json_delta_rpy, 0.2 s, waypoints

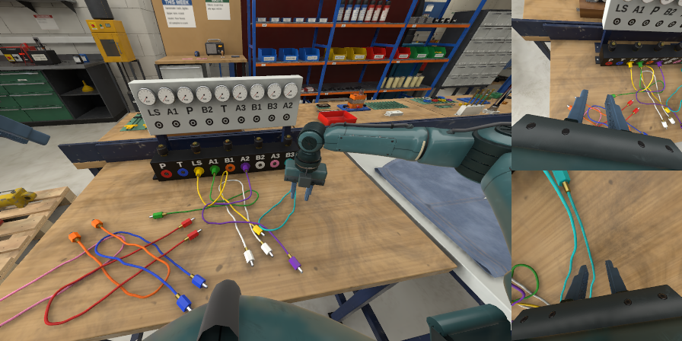R 465 -208 45, -1 -2 -100, -35 -94 2, 32. L 459 364 301, 53 -15 -83, -27 -96 0, 32. Base. Camera 114 -13 454, 77 -11 -63, -15 -99 0

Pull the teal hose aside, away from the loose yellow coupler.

{"right": {"position": {"x": 0.0, "y": -0.1, "z": 0.1}}, "left": {"position": {"x": -0.3, "y": 0.3, "z": -0.8}, "rotation": {"roll": 0.1, "pitch": 0.1, "yaw": 0.1}}, "base": {"forward": -0.1, "left": 0.0, "turn_left": 0.0}}
